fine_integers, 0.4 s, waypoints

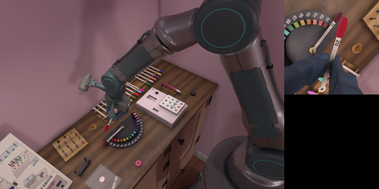R 565 159 117, 24 9 -97, 88 39 25, 7. Camera 112 413 768, 49 -48 -73, -74 -67 -6
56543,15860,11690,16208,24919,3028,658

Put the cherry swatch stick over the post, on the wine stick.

54748,18214,8702,18443,22979,3257,445
